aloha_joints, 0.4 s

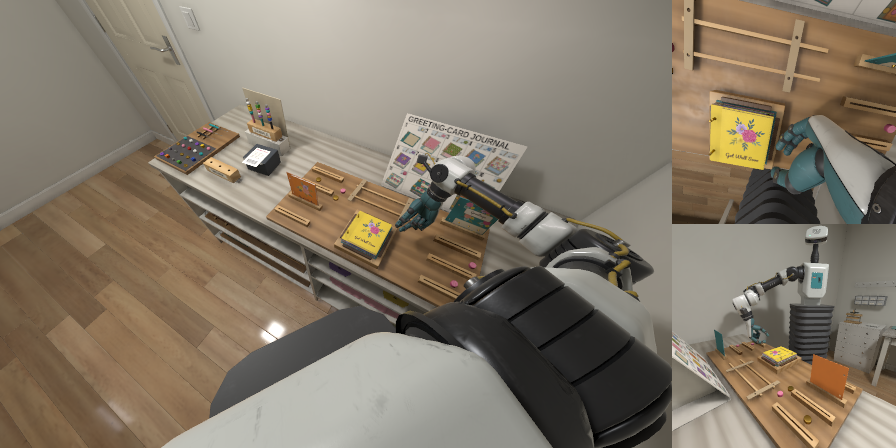R joints -9 64 102 86 -83 91, 337 -393 143, -9 86 -50, 10 -49 -87, 25, tips 15 27 124, 24 67 125, 6 67 125, -10 40 66, -22 39 59. Torso joints 441. Base. Head -25 55. Camera 56 -37 733, 52 -24 -82, -42 -91 0
[-0.149, 1.124, 1.775, 1.502, -1.453, 1.584, 0.26, 0.015, 0.027, 0.124, 0.024, 0.067, 0.125, 0.006, 0.067, 0.125, -0.010, 0.040, 0.066, -0.022, 0.039, 0.059, 0.441, 0.000, 0.000, 0.000, -0.438, 0.960]

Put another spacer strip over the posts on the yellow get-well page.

[-0.016, 1.019, 1.626, 1.326, -1.383, 0.793, 0.26, 0.015, 0.027, 0.124, 0.024, 0.066, 0.125, 0.006, 0.067, 0.125, -0.010, 0.040, 0.066, -0.021, 0.039, 0.059, 0.441, 0.000, 0.000, 0.000, -0.437, 0.960]
